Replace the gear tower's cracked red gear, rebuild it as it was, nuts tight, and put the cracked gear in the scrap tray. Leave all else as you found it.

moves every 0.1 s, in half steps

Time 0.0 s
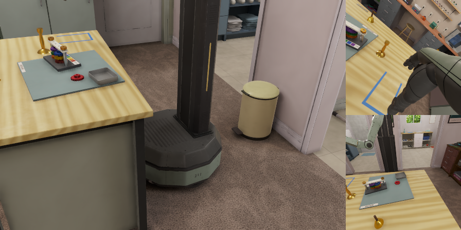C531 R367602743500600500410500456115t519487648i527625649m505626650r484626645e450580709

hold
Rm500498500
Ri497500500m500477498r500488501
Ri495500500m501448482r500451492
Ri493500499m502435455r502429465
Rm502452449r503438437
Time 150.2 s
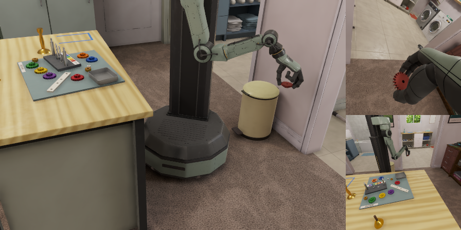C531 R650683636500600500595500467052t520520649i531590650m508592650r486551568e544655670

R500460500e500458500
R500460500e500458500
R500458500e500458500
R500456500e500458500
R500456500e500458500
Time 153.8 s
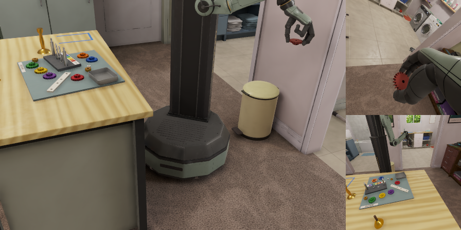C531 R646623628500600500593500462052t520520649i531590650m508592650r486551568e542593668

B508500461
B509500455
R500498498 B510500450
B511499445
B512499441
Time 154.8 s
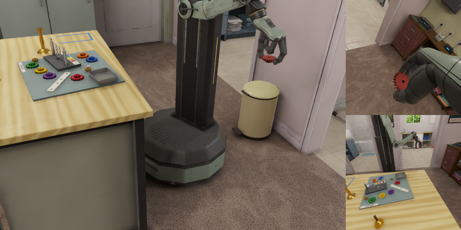C531 R601623574500600500569500427052t520520649i531590650m508592650r486551568e522593653

B513499436
B513499439
B512499443
B511499447
B510499452
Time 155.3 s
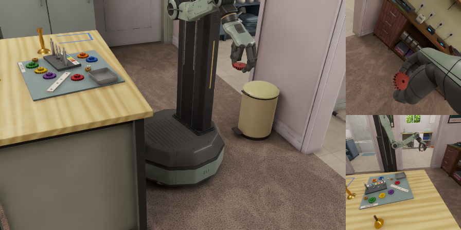C531 R567623553500600500550500413052t520520649i531590650m508592650r486551568e509593649

B509499458
B508500464
B506500471
R502500500 B504500478
Rt500513498i498493499r500501500 B503500486
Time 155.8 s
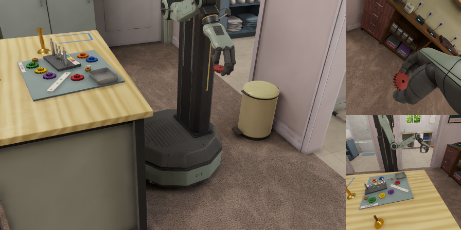C531 R546623545500600500538500407052t520520649i531590650m508592650r486551568e502593647

R504498501 B501500493
hold
R500500502500498500500
hold
hold
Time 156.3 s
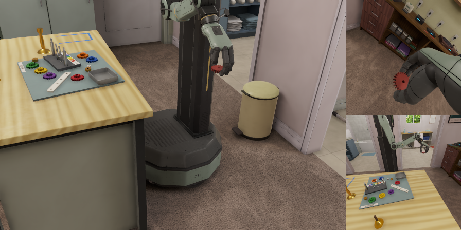C531 R545623545500600500538500408052t519520649i530590650m508592650r486552568e501593647

R479500499500502500500
R455502501500504500500
R431504505500506500500
R416506509500506500500
R403506516500506500500
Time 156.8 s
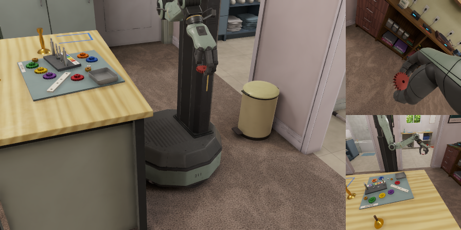C531 R531624546500600500535500406052t519520649i530590650m508592650r486552568e497594652

R397508524500508500500
R398508530500508500500
R399508532500508502500
R398508536500510502500
R401510540500510502500
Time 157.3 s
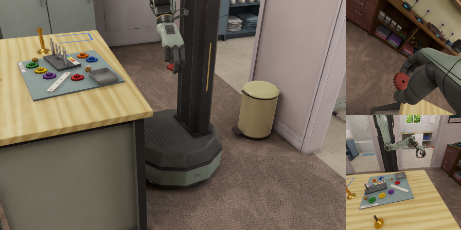C531 R500626555501600500526500404052t519520649i530590650m508592650r486552568e492596664

R401512542500508502500
R402512543500508502500
R405512547500508502500
R405512549500508502500
R406514551502508501500
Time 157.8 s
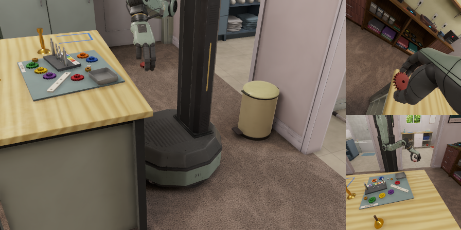C531 R476629567501600499520499402052t519520649i530590650m508592650r486552568e493596674

R407516550502508501500
R408518552502508501500
R408518554500508502500
R409520556500510502500
R411522557502510501500
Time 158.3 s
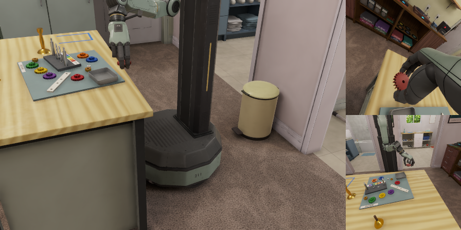C531 R448634584501600499511499401052t519520649i530590650m508592650r486552568e496596676

R411526557502508501500
R413528557502508501500
R421532555502508501500
R432534550502506501500
R448534540503506503500
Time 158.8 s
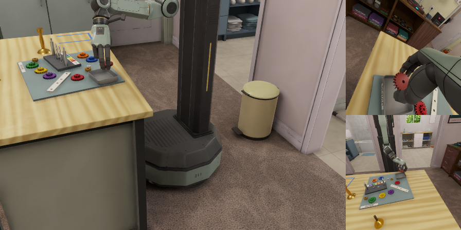C531 R427643599501600499504499400052t519520649i530590650m508592650r486552568e494596672

R463530526
R483518513500502502500
R495504503
hold
hold
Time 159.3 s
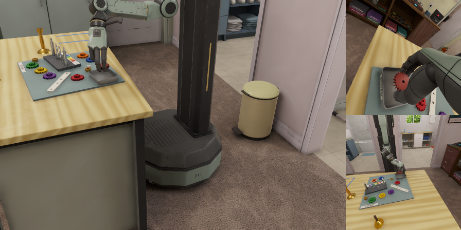C531 R423646601500600499502499400052t519520649i530590650m508592650r486552568e493596672

R500514498
R500528498
R500536500
R500538500
R500528500
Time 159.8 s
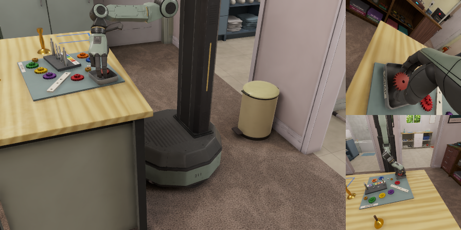C531 R423654601500600500502500400052t519520649i530590650m508592650r486552568e493596672

R500516500
hold
Rt502513498i499494499m500493498
hold
R500500500
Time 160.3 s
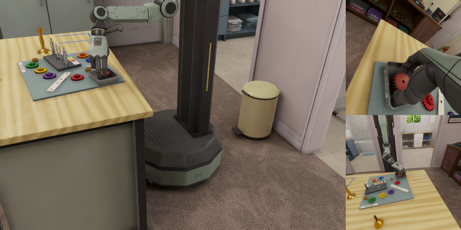C531 R423655601500600500502500400052t520520649i530590650m508591650r486552568e493596672

Rt501510499i500495500m500495499
Rt500503500i500498500m500498500
Rt499500500i500501500m500501500
Rt500499500
Ri500501500m500501500
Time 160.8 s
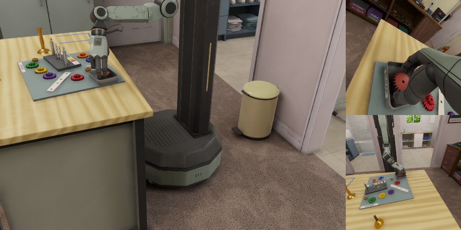C531 R423656601500600500502500400056t519518649i530592650m508593650r486552568e493596672

Rt500499500i500501500m500501500
Rt500497500i500503500m500503500
Rt500497500i500504500m500504500
Rt500498500m500503500r500499502
Rm500501500r500498506
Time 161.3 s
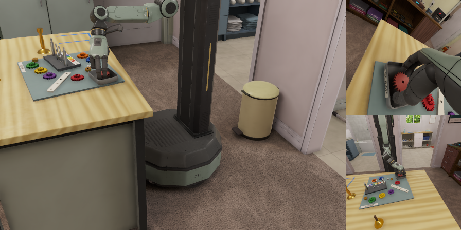C531 R423656601500600500502500400062t519515649i530595650m508597650r486552568e493596672

Rt500501500r500497508
Rr500498508
Rr500499506
R500498500
R500496500r500500502
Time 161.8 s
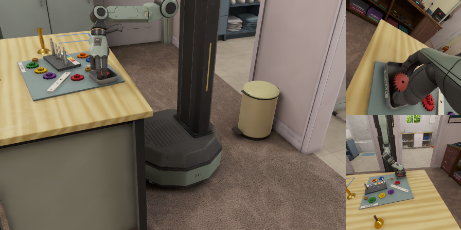C531 R423655601500600500502500400061t519516649i530596650m508597650r486549579e493596672

R500486500
R500474500r500500501
R498462500501500496500
R494454501502500491500
R492456500499500490500
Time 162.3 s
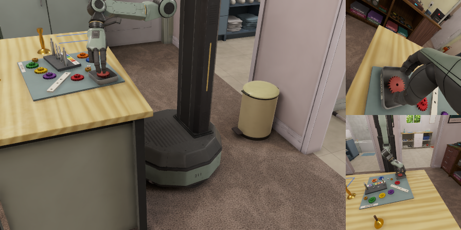C531 R422646601504600500502500400061t519516649i530596650m508597650r486549580e491596671

R494468500500500492500
R496482499501500496500
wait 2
R500500500
hold
Rt500497501i499505501m499494498
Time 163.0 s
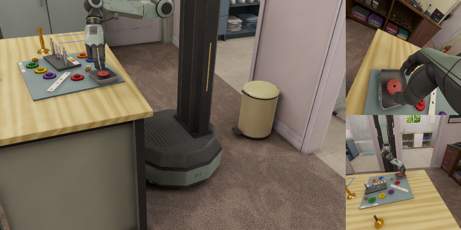C531 R422643601507600500502500400061t519516649i530596650m508597650r486549580e488596670

Rt500488501i496514501m498479487
Rt500479500i493523500m498463466
Rt500476498i491523498m500463450
Rt500482498i493515497m500480457
Rm501493478
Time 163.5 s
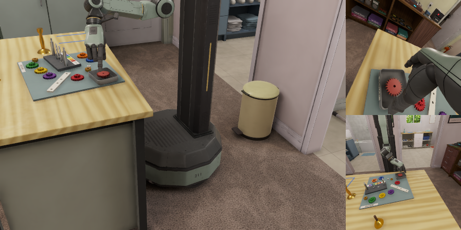C531 R422643601507600500502500400081t519488648i521624649m507554597r486549580e488596670

Rm501497492
Rm501499495
hold
hold
Rm500500499
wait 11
R500498500t500503501i499497501
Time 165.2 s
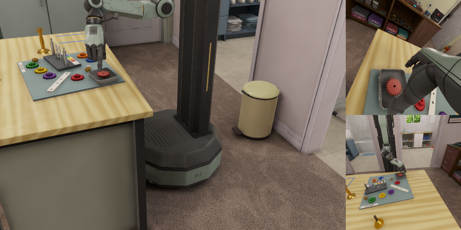C531 R422643601507600500502500400082t519487647i520625648m508553590r486549580e488596670

R494490500500502500500t500508501i499492501
R487482499500506500500t500511501i500488501
R477484500500508500500t500512500i500488500
R468490498500508498500t500511500i500490500
R466496496500510498500t500511500i500490500
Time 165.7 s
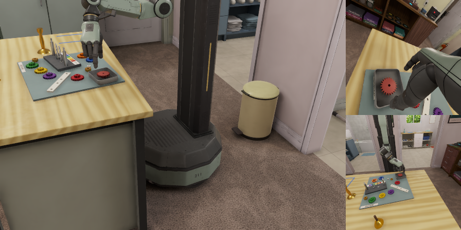C531 R417639601507600500497500400060t519502649i519610650m508553590r486549580e485596668

R465502499500510500500t500510499i500489496
R465504499500508502500t500510493i500489490
R467506498500508502500t501512485i501490485
R467506498500510500500t502510483i503491485
R467508498500510500500i503491490
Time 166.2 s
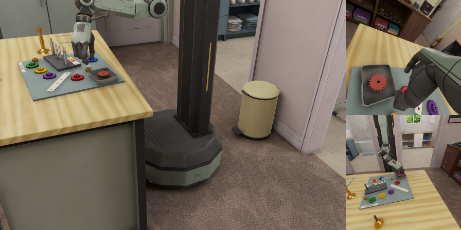C531 R408641600507600499488500401033t521520636i521591635m508553590r486549580e480596666

R467512498500510502500t501505493i501496495
R467514498500510502500t501505497i500497499
R470514497500508500500
R470516497500508500500
R471520499500510502500i500499500
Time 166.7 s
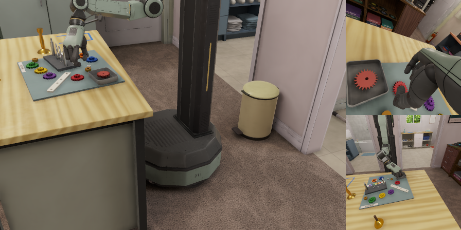C531 R399644599507600499479500402024t522526629i522586630m508553590r486549580e475595664

R475522498499510502500
R479524499498508500500t500502499i501497499m500500499r500500499
R481526499500508500500t500501500i500499500m500499500r500499500
R487528499500508502500i500501500m500499500
R494526500500508502500i500501500m500500501r500500501
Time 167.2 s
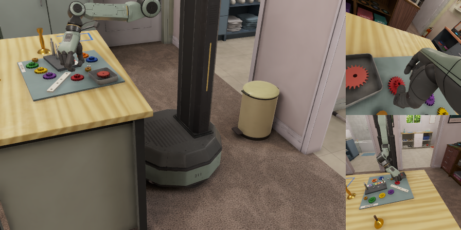C531 R393652599507600498471500404021t522528629i523584630m508552590r486548580e472594663

R498514500i500501500
Rm500501500
R500500500
hold
hold
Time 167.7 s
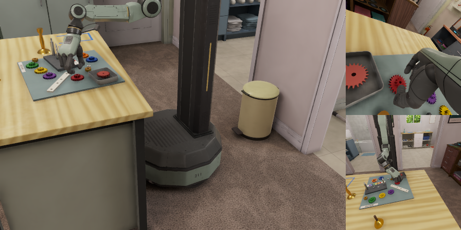C531 R393654599507600498469500405022t522528629i523585630m508553590r486548580e473594664

R500500500500506500500
R498502500500512500500
R500506500500522500500
R500510500500530500500
R500516500500526500500
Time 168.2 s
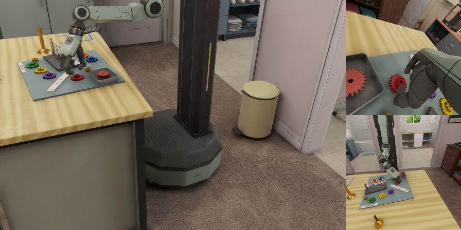C531 R392655599507600497457500410022t522528629i523585630m508553590r486548580e477595665

R498520500500520500500
R500524500
R500522500
R500514500
hold
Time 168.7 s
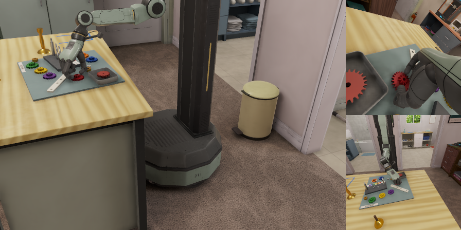C531 R392660599506600496447500415022t522528629i523585630m508553590r486548580e478595665

hold
Rt500502500i500499500
Rt500505500i500495500
hold
R500500500500502500500i501495500
Rt500502500i501495500
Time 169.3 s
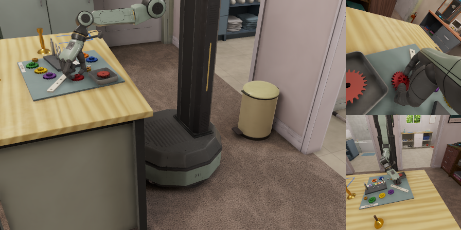C531 R392660599506600496446500416015t523532629i523580630m508553590r486548580e478595665

Ri501495500
Rt500502500i500495501
Rt500498500i499500500
Rt500502499i500498499m500500499r500500498
Rt500505498i501495497m500499496r500500496
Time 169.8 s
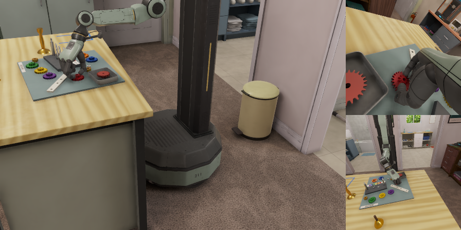C531 R392660599506600496446500416012t522533629i523576630m508553589r486548579e478595665

Rt501508497i502492496
Rt500505498i501494498m500500496r500500496
Rt500508497i501491497m500500496r500500497
Rm500500496r500500497
Rt501509496i502490496m500500496r500501497
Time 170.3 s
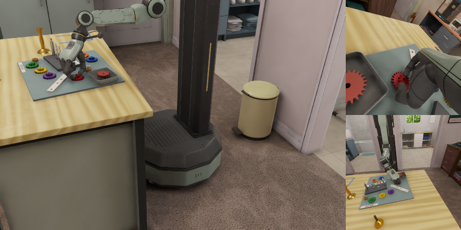C531 R392660599506600496446500416011t522534629i523576631m508552582r486549574e478595665

R500500500t501509496m500500496r500501497
R500494500
R500482500m500500496r500501497
R497454503500496500500
R494428508500492500500
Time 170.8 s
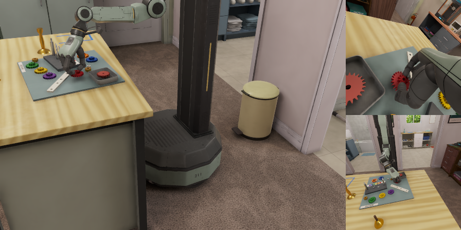C531 R392653600506600496448500415011t523534629i524576631m508552577r486550569e478595665

R485412520500490500500m500502498r500501498
R476408535500490500500
R465414548500488500500
R456426561500488498500
R446442573501488498500
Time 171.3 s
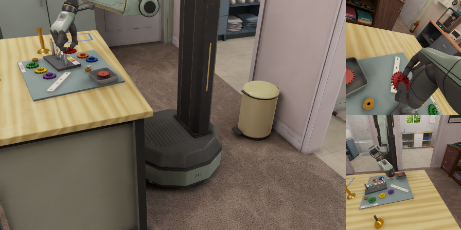C531 R384632610506600496456499410012t523534629i524576631m508554575r486551568e471594665

R442460581501490498500
R439478586502490500500
R437494586500488500500
R442514579500488500500
R451530568502490500500
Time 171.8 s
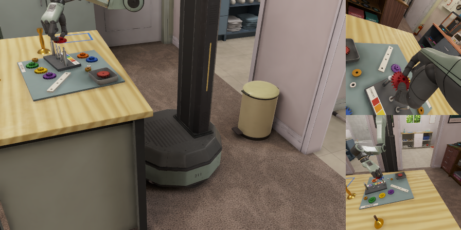C531 R367629634507600497467499406012t523534629i524576631m508554575r486551568e454589669

R470536543502494500500
R486530518
R497518505
hold
hold
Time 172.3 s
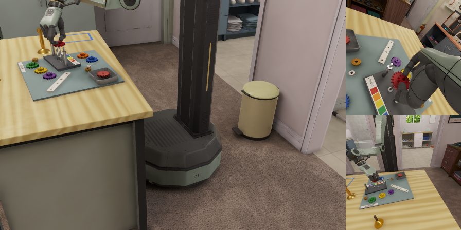C531 R364635639507600498469500405012t523534629i524576631m508554575r486551568e450587671

hold
R498502499500498500500
R498506499
R498514500
R500518500
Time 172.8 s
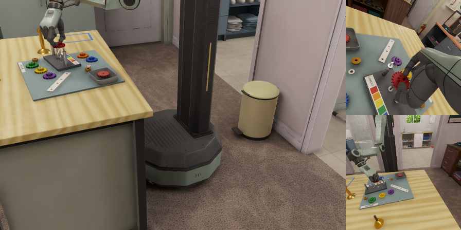C531 R364637639507600498470500405012t523534629i524576631m508554575r486551568e450587671

R500512500
hold
hold
hold
R500512500
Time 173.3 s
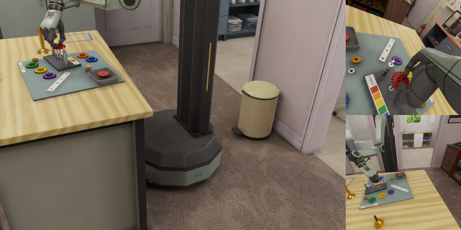C531 R364638639507600498470500405012t523534629i524576631m508554575r486551568e450587671

R500526500
R502544500
R502558500
R502560500
R502550500
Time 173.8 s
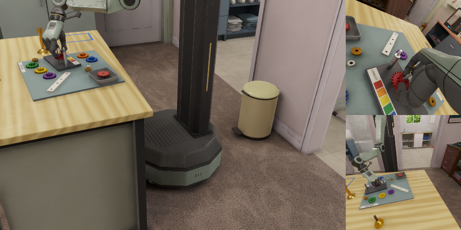C531 R364652639507600498470500405012t523534629i524576631m508554575r486551568e450587671

R502534500
R502522500
R502512500
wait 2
Rt501506498i501493497
Rt500502499i500497499
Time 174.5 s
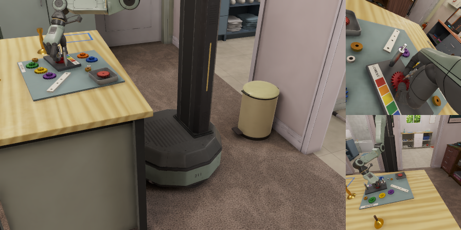C531 R364656639507600498470500405012t522534629i524576631m508554575r486551568e449587671

R502500500t500499500i500501500
R502498500
R500488500t500498500i500501500
R498474500i500502500
R500454500t500496500i499505500m500499506r500498505
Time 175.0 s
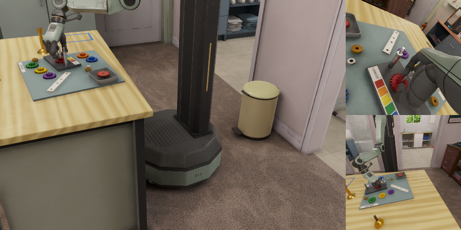C531 R364652639507600498470500405014t522532629i524578631m508554575r486551568e450587671

R500436500t500493500i499508499m500499507r500497507
R500430500t500495500m500500507r500498509
R503434503i499504500m500500507r500499507
R513452517500502500500m500499506r500500505
R526472537m500499505
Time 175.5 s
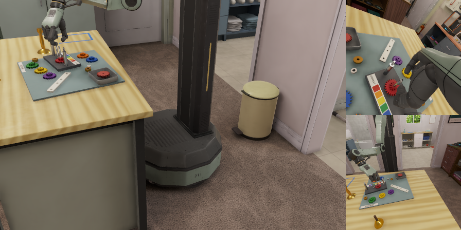C531 R366636641506600498469500405023t522527629i522585631m508553587r486548579e452588672

R544496559500504498500m500499503
R556516573500506498500m500500502
R558536576500506498500
R554548573502506500500
R544558561502506500500
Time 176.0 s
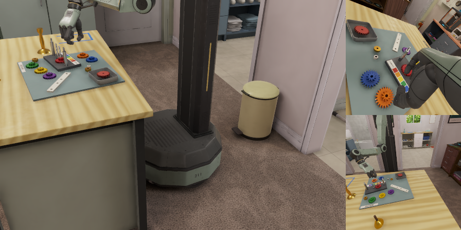C531 R380643661506600497463499407023t522527629i522585631m508553589r486548579e466593676

R534564545
R519554526502504500500
R507536511
R503518503
hold
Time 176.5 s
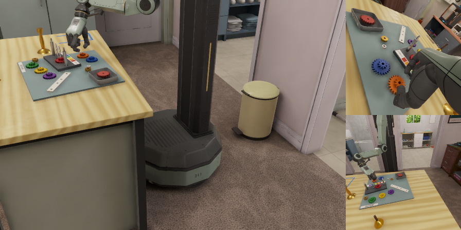C531 R384653666506600498461500408023t522527629i522585631m508553590r486548579e471594677

R500500500
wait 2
R500504500500496498500
R500510500500494498500
R500522500500494500500
R500528500500494500500
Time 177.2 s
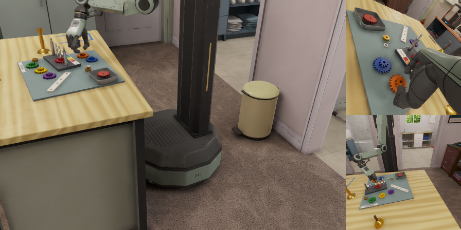C531 R384655666507600498464500407023t522527629i522585631m508553590r486548579e469594677

R502526500500496500500
R500518500
R500508500
R500502500
hold
hold
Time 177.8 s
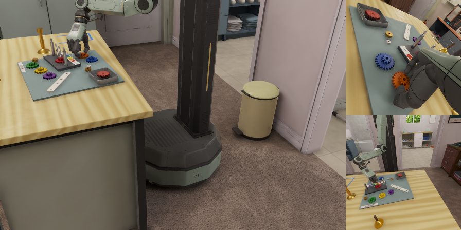C531 R384660666507600498466500406023t522527629i522585631m508553590r486548579e469594677

Rt500504500i500496500
Rt500505500i501495500
Ri501495500
Rt500503500i501495500
Ri500495500
Rt500502500i500495500
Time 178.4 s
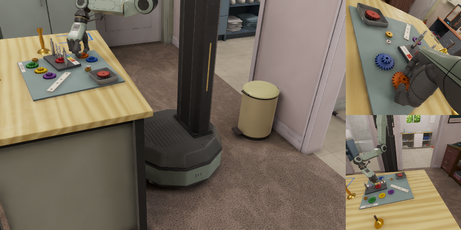C531 R384660666507600498466500406014t522532629i523578631m508553590r486548579e469594677

Rt500502500i501495500
Rt500503500i500498500
Rt500501499i500498499
Rt500504497i500495497m500500497r500500498
Rt501507496i502492496m500499496r500500496
Rt501508497
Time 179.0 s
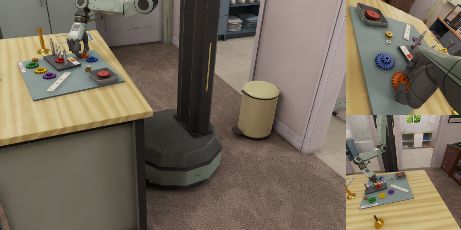C531 R384660666507600498466500406011t522534629i523576631m508553588r486548578e469594677

Rt501509497i502490496m500500496r500500496
Rm500500496r500500497
Rm500500496r500500497
Rt500509496m500500496r500501497
hold
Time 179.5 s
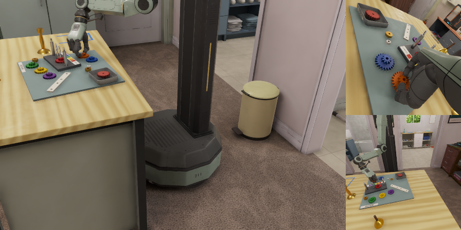C531 R384660666507600498466500406011t523534629i524576631m508552581r486549572e469594677

R500496500m500500496r500501497
R500490500
R495470497m500501497r500501497
R490444492
R475426482500498500500
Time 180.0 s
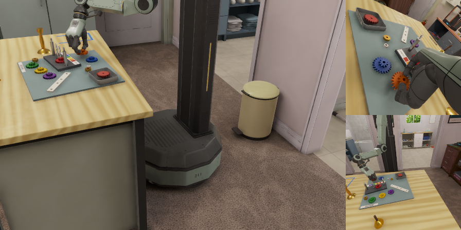C531 R383653665506600498466500406011t522534629i524576631m508553577r486550568e468593677

R457422470m500501499r500502499
R442426459500498498500
R434436451
R429452448500496500500
R429466448
